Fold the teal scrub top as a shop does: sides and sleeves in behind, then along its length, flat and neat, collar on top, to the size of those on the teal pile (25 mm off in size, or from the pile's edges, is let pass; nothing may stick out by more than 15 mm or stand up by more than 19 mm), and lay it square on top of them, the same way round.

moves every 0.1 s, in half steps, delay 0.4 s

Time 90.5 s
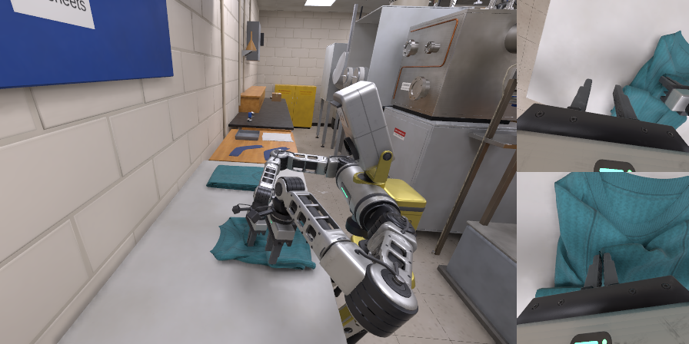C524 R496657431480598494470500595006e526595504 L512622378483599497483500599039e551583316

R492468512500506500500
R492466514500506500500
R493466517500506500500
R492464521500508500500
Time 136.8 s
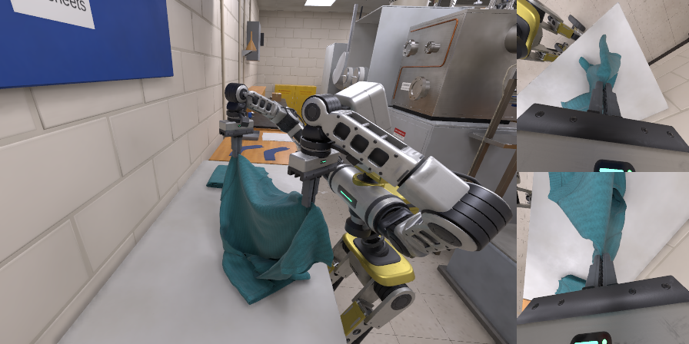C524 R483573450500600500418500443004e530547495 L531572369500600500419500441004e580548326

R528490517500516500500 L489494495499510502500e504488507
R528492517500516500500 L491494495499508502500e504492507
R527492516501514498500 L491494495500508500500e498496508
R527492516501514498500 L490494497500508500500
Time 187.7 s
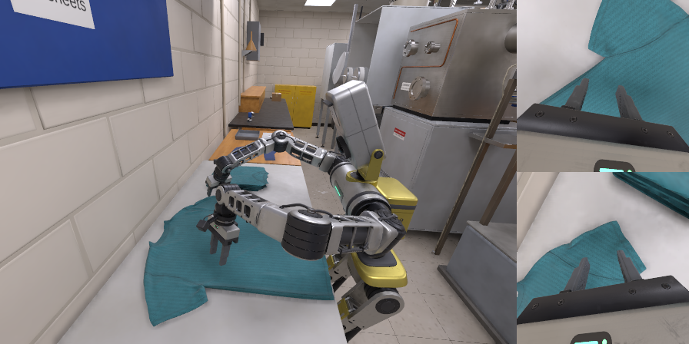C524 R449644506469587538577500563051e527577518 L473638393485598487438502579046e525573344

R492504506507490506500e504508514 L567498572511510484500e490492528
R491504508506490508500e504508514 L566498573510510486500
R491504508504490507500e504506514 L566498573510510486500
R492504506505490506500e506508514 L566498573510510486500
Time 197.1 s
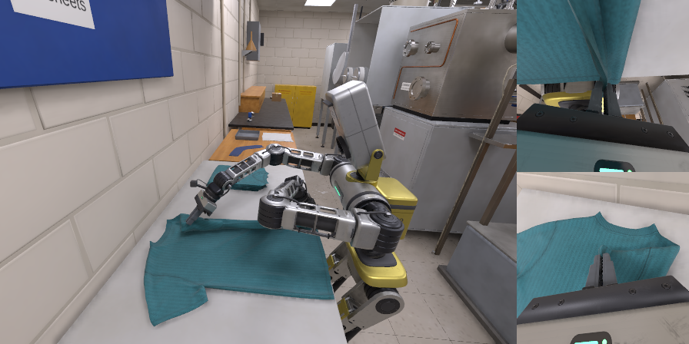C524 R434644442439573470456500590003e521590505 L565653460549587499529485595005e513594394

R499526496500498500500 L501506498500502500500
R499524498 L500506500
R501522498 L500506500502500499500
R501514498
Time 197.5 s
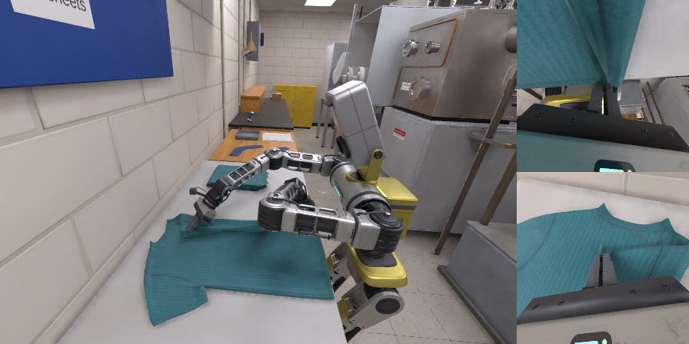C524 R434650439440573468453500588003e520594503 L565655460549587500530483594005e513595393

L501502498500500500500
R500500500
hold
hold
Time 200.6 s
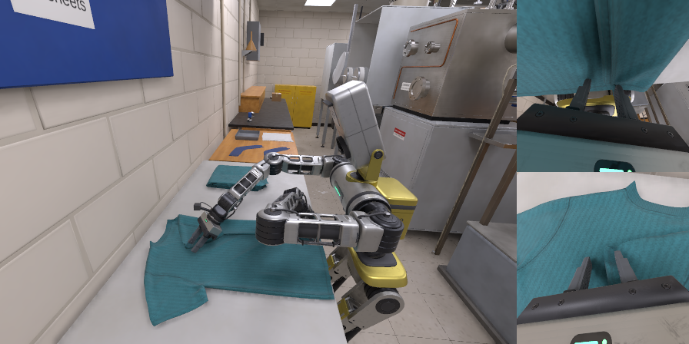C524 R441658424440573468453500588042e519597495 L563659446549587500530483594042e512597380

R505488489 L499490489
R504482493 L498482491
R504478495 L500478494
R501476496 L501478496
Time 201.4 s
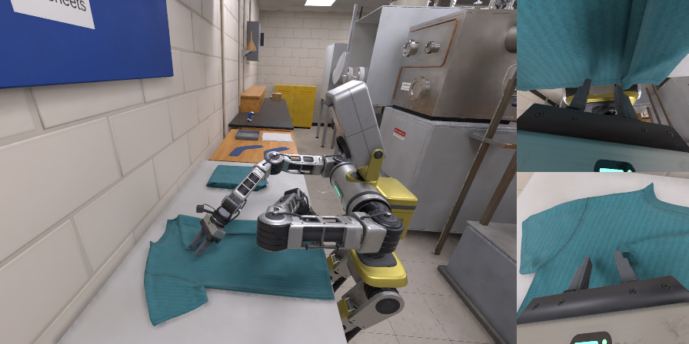C524 R446654416440573468453500588042e519594491 L563655438549587500530483594042e512594371

hold
R500500500 L500500500
R499500502 L500498500
R499496516500506500500 L492494491501498502500
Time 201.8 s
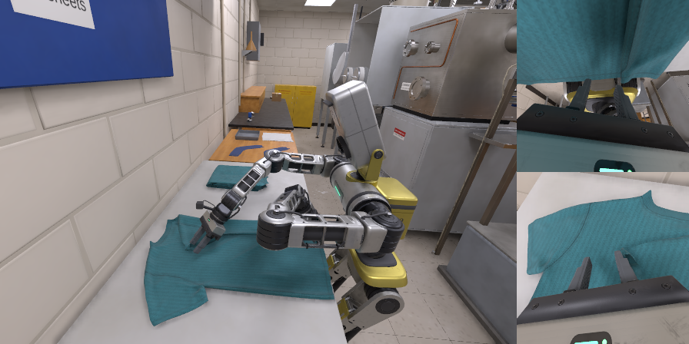C524 R446650416440573468453500588042e519592491 L563651438549587500530483594042e512592371

R499494533501512498497 L485488481500496506500
R500494542501516498500 L482486476500496508500
R502496542501516496500 L483486478500496506500
R502496544503516497500 L481484478500494506500
R502496544503516497500 L482484476498494508500
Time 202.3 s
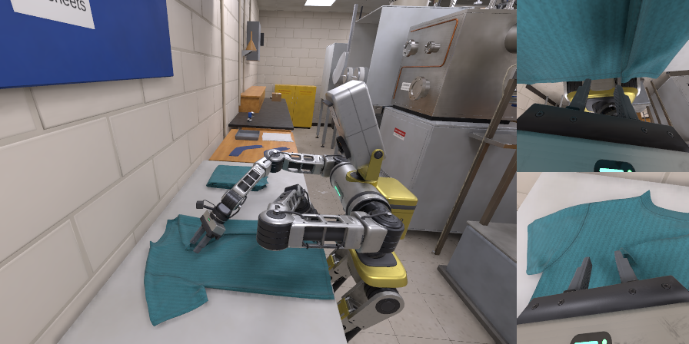C524 R446650417440573469454500589042e519592492 L562651437549587501530483594042e513591369

R504500549501518498500 L480486475498496508500e511476470
R508502552501518498495 L480486477500496506500
R513502556501518496500 L480486477500494506500
R519502558501520496496e509482534 L480486477498494508500
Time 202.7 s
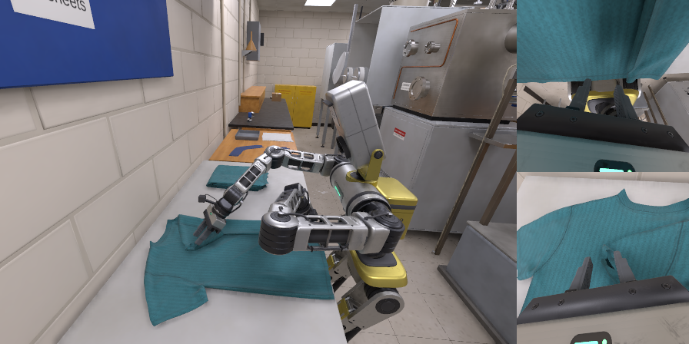C524 R446649427438575477465500594039e520589497 L558647432544590503527484595042e514588362

R524506561501522496500e511480534 L478486477498496508500
R525508564501520496500 L478488477500496508500
R526510562502520494500 L478490475500494508500
R523508557499518496500 L476490476500494508500
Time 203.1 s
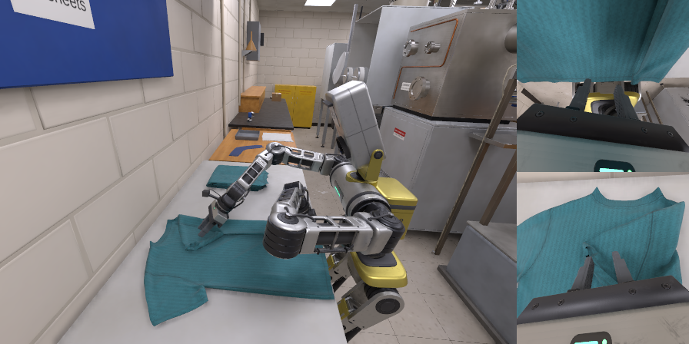C524 R448649438437576485478500597034e521587503 L554644427539592504524486596042e517584355

R518510547499516498500 L476492476500494508500
R509514540501512498500 L474494476498494508500
R501524534501510498500 L472498475498494508500
R494530529500508500500 L472498475500494508500
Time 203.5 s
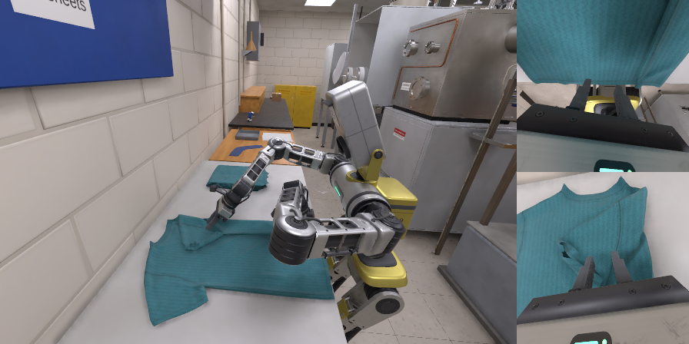C524 R452650449437578494491500600032e523584511 L550642423534594504522487597042e520582349

R485528523500506500500 L472500473499494510500
R479520515502504501500 L470500473499494510500
R469512508501502502497 L469500472497492510500
R455506506 L469500472498492508500e520494475
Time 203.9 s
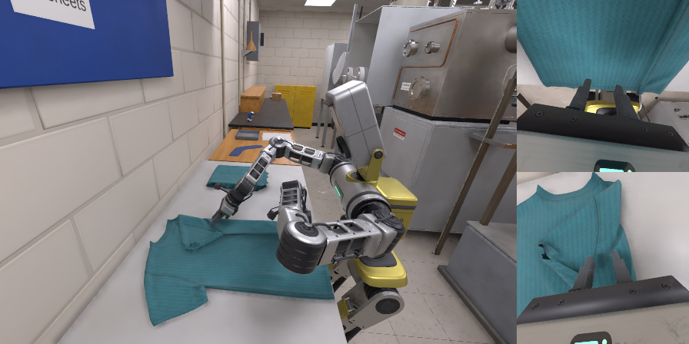C524 R455653459438579501502500600032e525585516 L544640417528596505518489598042e524581342

R440502505501500504500 L467500472497494510500
R434500506500500506500 L465498471499494510500
R434500506500500508500 L465498471499492510500
R438500507500500508500 L465500471499492510500
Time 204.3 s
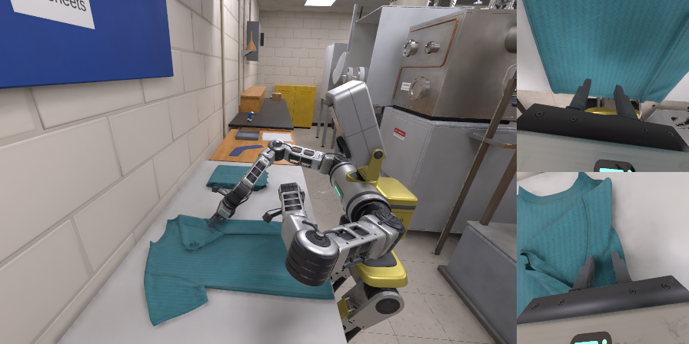C524 R450658464438578504506500600029e524588516 L537640411520598506513491599042e528581336

R440500507500498506500 L463500470497492510500
R440502507500498506500 L463500470497492510500
R441502508500500506500 L463498470497492510500
R444500507500500508500 L461498470497492510500
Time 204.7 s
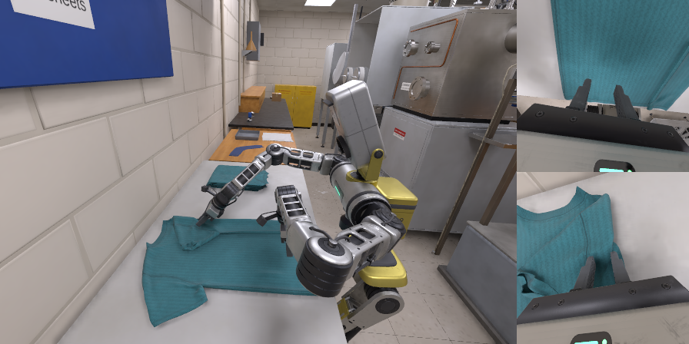C524 R439658465436576504506500600029e522592510 L531640405514599506509493599042e532581330

R444500507500500508500 L459500469497492512500
R443500508502500509500 L459500469499492512500
R450500506502500509500 L459500469499492510500
R463498506500502506503 L459500469497492510500
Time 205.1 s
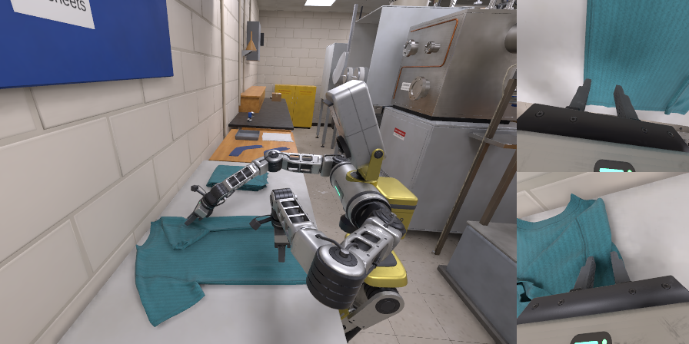C524 R424659467432573504506500600029e520597502 L522640398506600505503495600042e536582326

R482486503 L458500471497492512500
R498474499500504500506 L456498471497492512500e514496489
R504464499501506498500 L458498471497492512500
R509468490501508496505 L458498473497492512500
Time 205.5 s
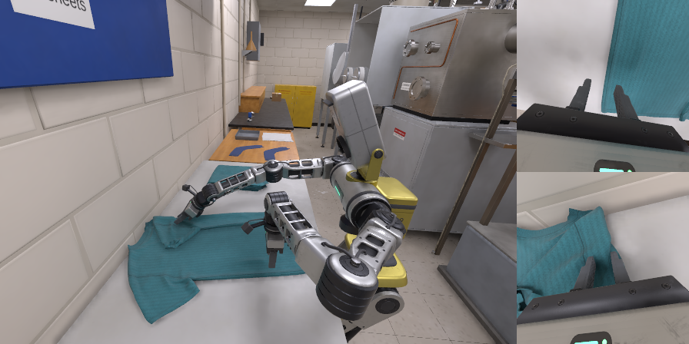C524 R414659468428570504505500600029e519605488 L514640392499600504498496600042e540583322

R516478488499512496500 L458500473497492512500
R526490483499518496506 L457500475497492510500
R535496479500528494500 L457500475497492510500
R541496472498534493507 L457498475497492512500
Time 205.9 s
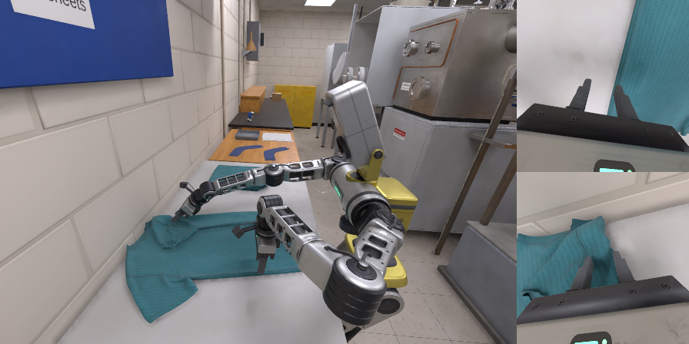C524 R411654468428569506508500600037e519605484 L504639385490599501491498600042e542583320

R546496470497536495500 L459498476499492512500
R550498471499536496505 L458500479499492512500
R550500471499536496500 L458500479497492512500
R548500472497534495503 L460498480497492512500
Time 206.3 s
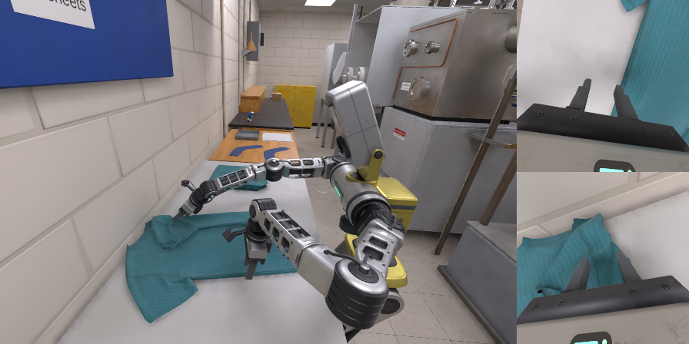C524 R415651465431571513518500598048e519600484 L496639380483599499486499599042e543584320

R544506477498530493500 L461498482497492512500
R540512483497528495503 L461500484497492510500
R538522484497526495500 L461500484497494510500
R536526485497526495500 L462500487497494512500e494496505
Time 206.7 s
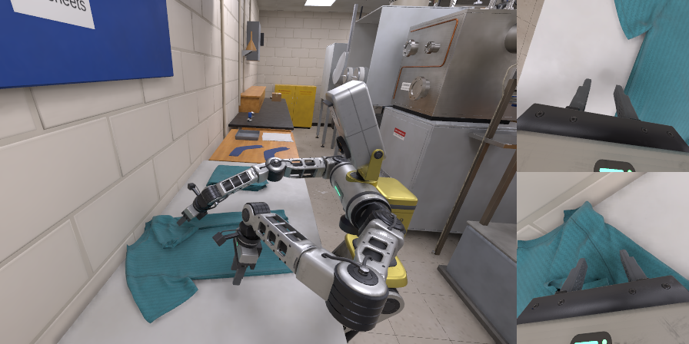C524 R427650458440574531547500589060e520597478 L486639375474596495480500598042e543585320

R534526483497522497500 L462502487497492512500e491494508
R535522481497516497500 L462502487497492512500
R532516476497508497500 L462504487497494510500
R532512470497504497503 L464506487497494510500
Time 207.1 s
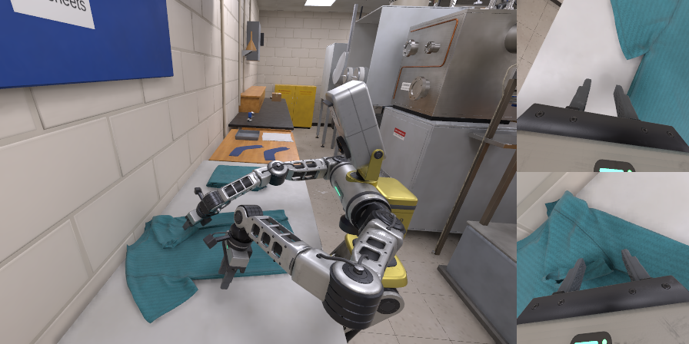C524 R435652454450576540563500578066e521599471 L478639372468594492475500597042e542585320

R529506465499502498503 L466508488495494509500
R528504460499500498500 L464508489495494511500
R528502460 L464510489497494512500
R528502462498500499500 L465512490497492510500
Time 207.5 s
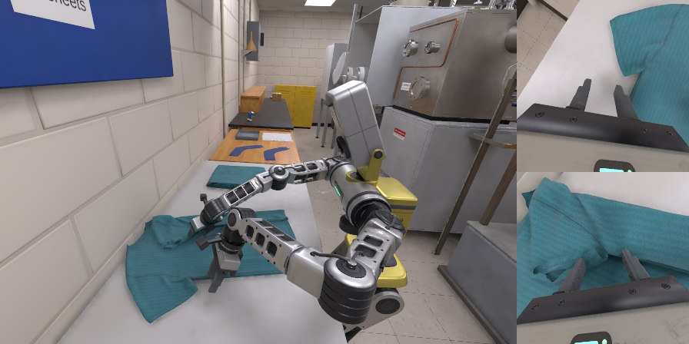C524 R443658449458579545573500568066e523601467 L469640368461591487469500595042e540585322

R528500462496500499500 L467510490495492509500
R527500464497500497500 L467510492495494509500
R527500466 L467512490495494509500
R527502464499500498500 L467512490497494510500
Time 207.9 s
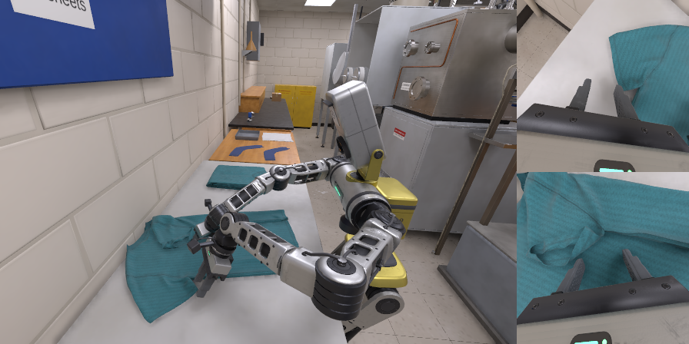C524 R449659441460580544574500568069e523600464 L462642366455588483465500594042e537586324

R524502467497500497500e505514489 L467512492497494510500
R520500473497500497497e504522495 L468512495495494509500
R519498478497498495500e502510499 L468512495495494511500
R518492480495496494495e497498503 L469512493495494509500
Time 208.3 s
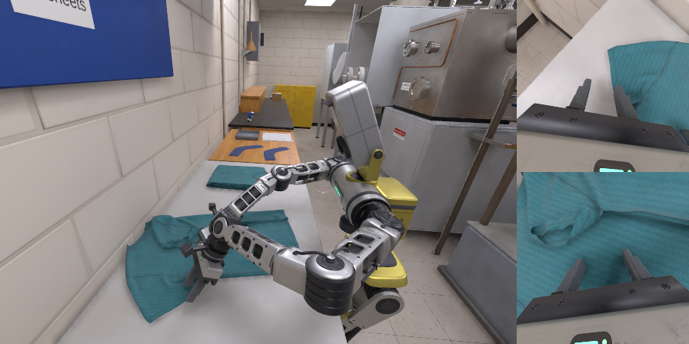C524 R454658434460581543574500568069e524599462 L455644364451584478460501592042e533587327

R516480482493496494500 L469512493495494509500
R515470484492494491494 L468512495497496510500
R513462483489492488500 L468512495497496510500
R512462487489492488500 L472512496496494507500
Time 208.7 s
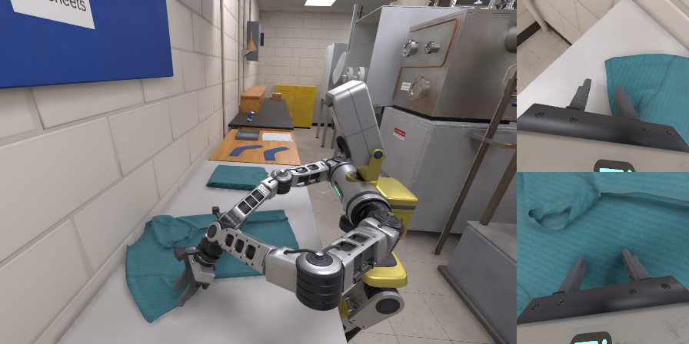C524 R460659427462583541573500568066e525602460 L447647362446579473456501590042e530589331

R509476492492496493500 L482506499496496505500
R502492499497498497500
hold
hold
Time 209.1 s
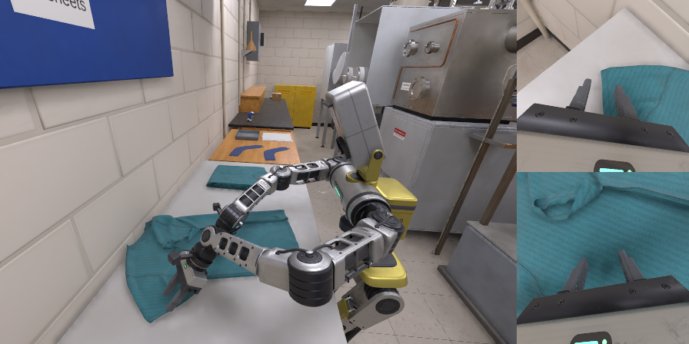C524 R463654424465587535571500571055e524598463 L441649361442576469453500588042e527591334

hold
hold
hold
R500502500
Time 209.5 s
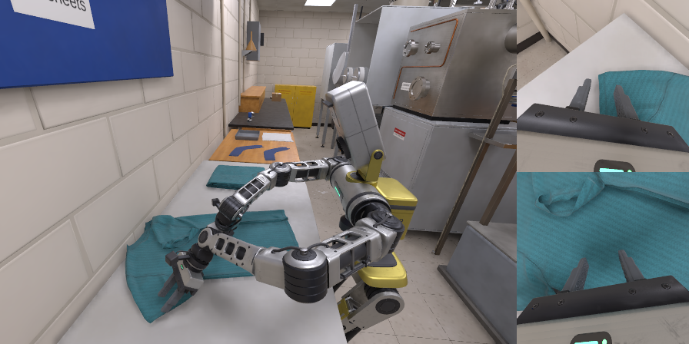C524 R464649422468590530568500573055e523596464 L438650361441573466451500587042e526592336

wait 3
R508496507499496498497
R518494516495492494496
R522492523493492494500
R524492524494490492500
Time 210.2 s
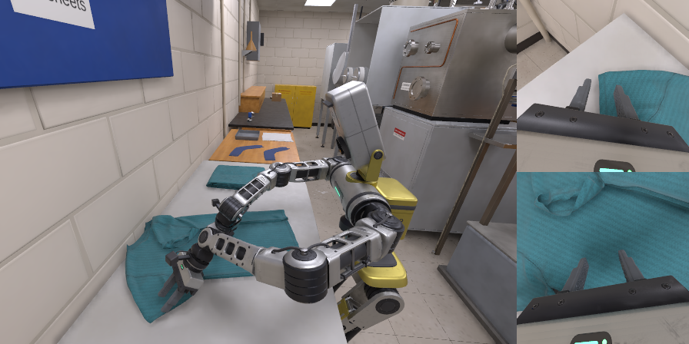C524 R464650422468590530568500573055e523596464 L438650361441573466451500587042e526592336

R528492525494488492500
R530490527494488492495
R535492531493488490500
R538492534493486488497
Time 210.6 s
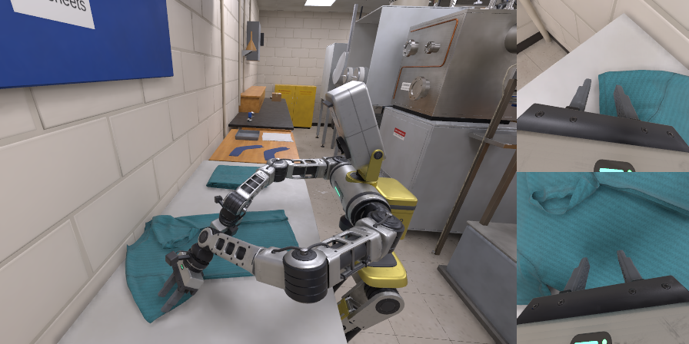C524 R467649425469592526565500576051e521595472 L438650361441573466451500587042e526592336

R541492539493484488500
R544492542492482485497
R549494546490480483500
R554496551492480483497
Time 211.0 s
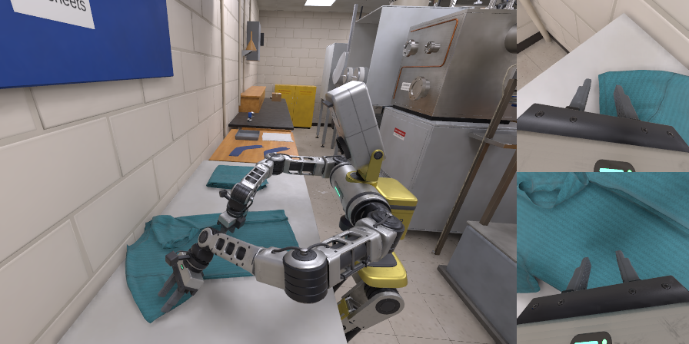C524 R475647432474595518557500582043e519594486 L438650361441573466451500587042e526592336

R557496554492480483500
R560496557493478481496
R562498560494478479500
R564502560496478478497
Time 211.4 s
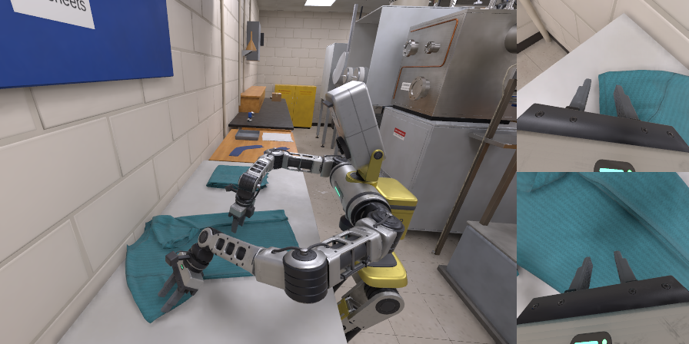C524 R485645441482598508545501589037e520594502 L438650361441573466451500587042e526592336

R567506563496478478500
R568508566496478478500
R568510568498478479500
R566512565500478479496
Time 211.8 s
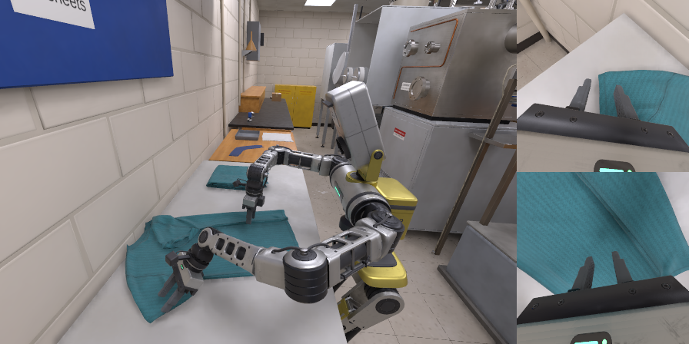C524 R496644452492600502532501595033e525595518 L438650361441573466451500587042e526592336

R564514560500478479500
R558516557499480481500
R551518552499484483500
R544518548500484485496
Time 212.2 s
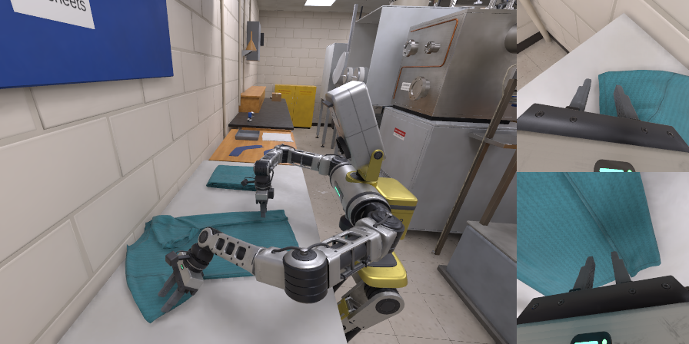C524 R512646468509600499513500599026e533598533 L438650361441573466451500587042e526592336

R538518540500486485500
R532518534500488487500
R528522533501490488500
R523524530501492490500
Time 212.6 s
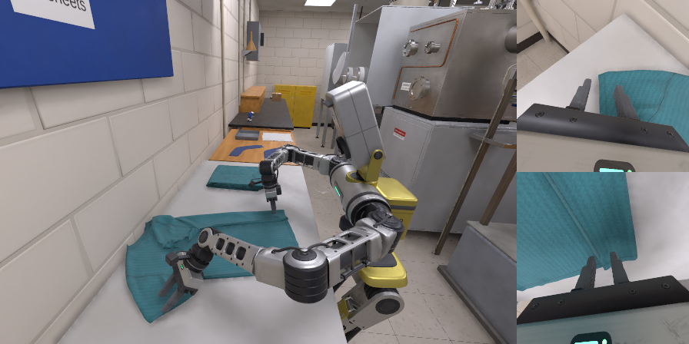C524 R524650479522598500500500600022e542601543 L438650361441573466451500587042e526592336

R517526522500492492500
R512528516502494494497
R508526509
R503522503501500498500
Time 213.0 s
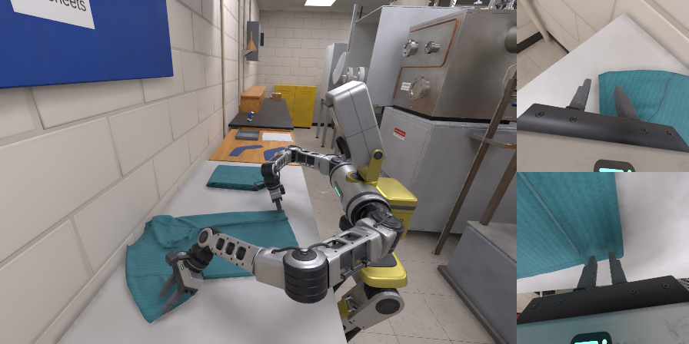C524 R531654487530595503491500600022e548603549 L438650361441573466451500587042e526592336

R505512497
R512504495501502498500
R518502497
R520502495499504498500
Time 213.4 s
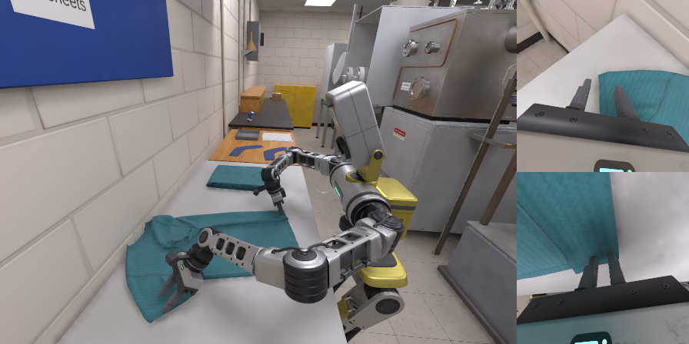C524 R533659490534594504487500599019e550606550 L438650361441573466451500587042e526592336

R523504494499504496500
R527502493501504496500
R531502494501504496500
R533504493499506496500
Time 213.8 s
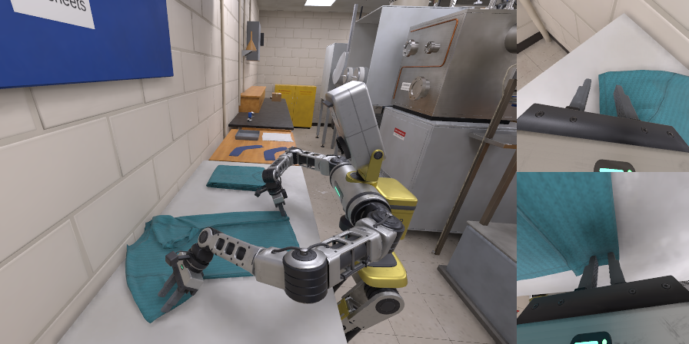C524 R536660489535594504488500599019e551607550 L438650361441573466451500587042e526592336

R536502492500508494500
R540502491500506494500
R542502491500506494500
R542502491500508494500
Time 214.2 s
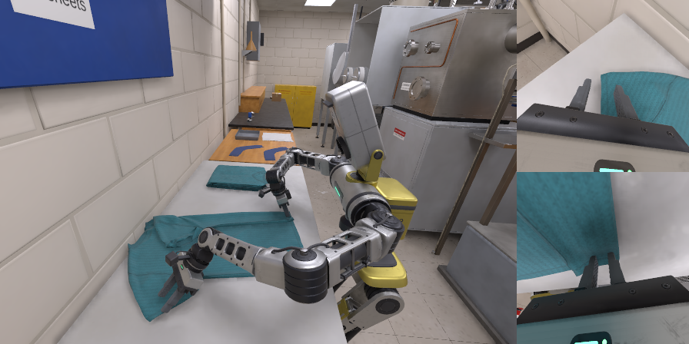C524 R541660488537593503492500600019e552607551 L438650361441573466451500587042e526592336

R542502491500508494500e509498505
R542502491500506494500
R540502491501506496500
R536502492501506496500
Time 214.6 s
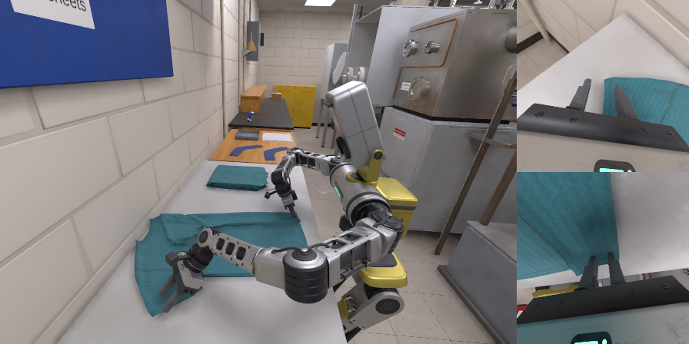C524 R549660486541591501496500600019e554608552 L438650361441573466451500587042e526592336

R533502493499506496500
R529502494499506496500
R524502495499504496500
R523502494499502496500 L500500500
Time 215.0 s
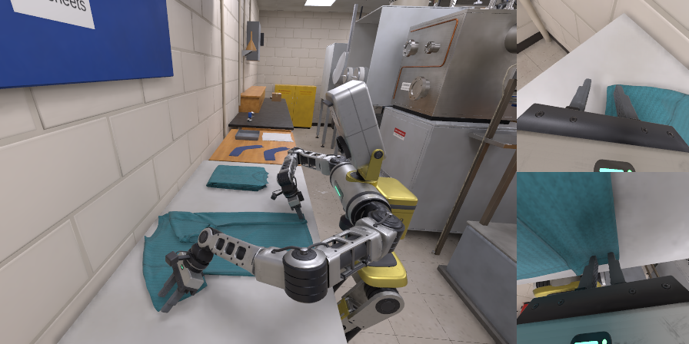C524 R556660484543590500501500600019e555608553 L438650361441573466451500587042e526592336

R520502495499502496500
R516504496501504498500
R511504499
hold
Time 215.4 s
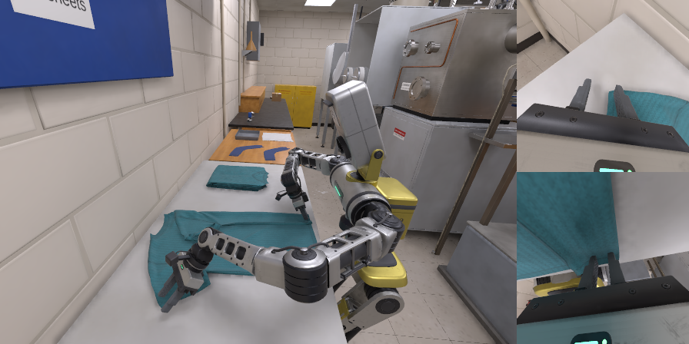C524 R563660483546589498504500600019e556608554 L438650361441573466451500587042e526592336

hold
hold
L501496511504494499500
L503492524511488497503
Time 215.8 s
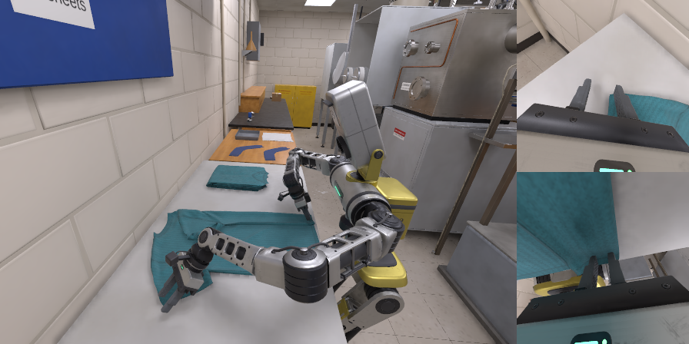C524 R565660482546589497506500600019e557609554 L438650361441573466451500587042e526592336

L504486543518482495500
L505484554523478494503
L506482558524476495500
L506484558524474495503
L507486562523474492500
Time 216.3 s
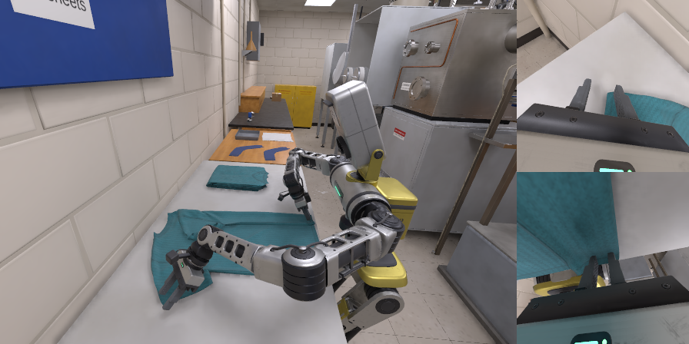C524 R565660482547588497506500600019e557609554 L438649363443575467447497585045e525592337

L508490565523476492500
L506492564525476493500
L507494562524474495505
L506496564524474495500
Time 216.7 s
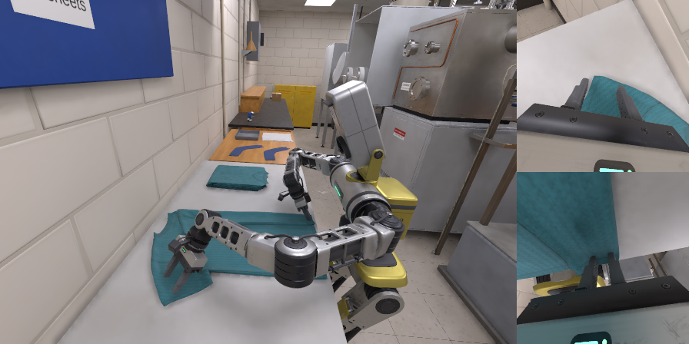C524 R565660482547588497506500600019e557609554 L440646375452583471433486573051e521591344

L508500567524476495503
L507502569525476493500
L506502571525476493504
L506500573524474495500
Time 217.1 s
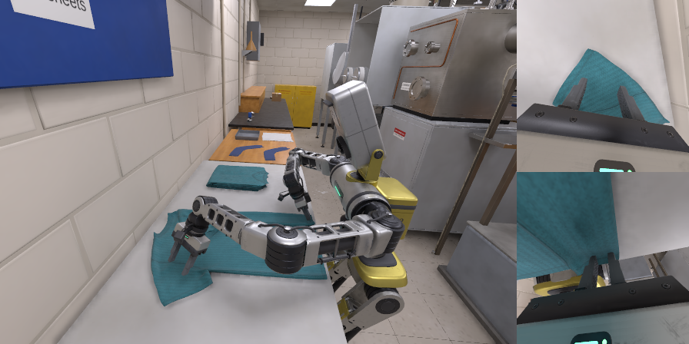C524 R565660482547588497506500600019e557609554 L441644387460589478421479558056e517591353

L507502575524474495503
L507502577525476493500
L507502577525476493504
L507502575524474495500
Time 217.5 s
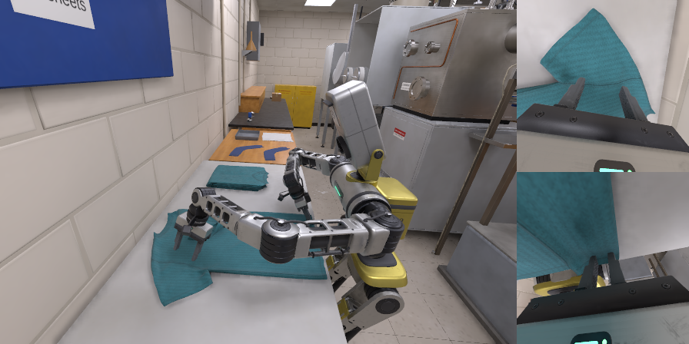C524 R565660482547588497506500600019e557609554 L443644403469594489410474535063e514592362

L507502575523474494503
L505502574523476494500
L505502574524476495500
L504502572526476495500
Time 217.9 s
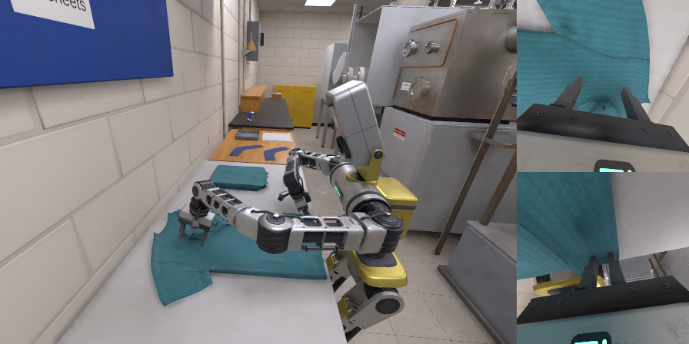C524 R565660482547588497506500600019e557609554 L444644420475597501404475512070e512594371

L504502572524476495504
L501504569525474493500
L500506565524474495500
L497508562524476495500
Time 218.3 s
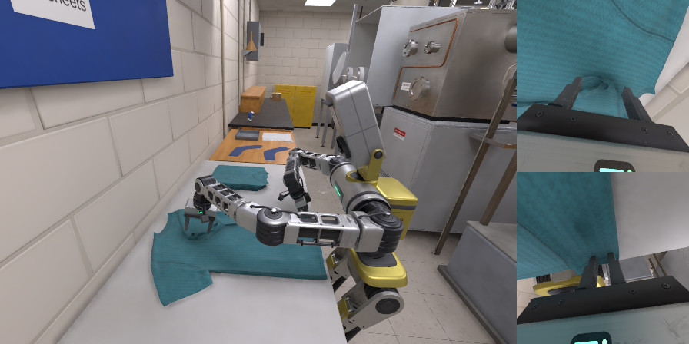C524 R565660482547588497506500600019e557609554 L445645436478596514403479489073e512596380

L493512560524476495503
L491520558523476494500
L492528550520478495500
L495536530511488497500
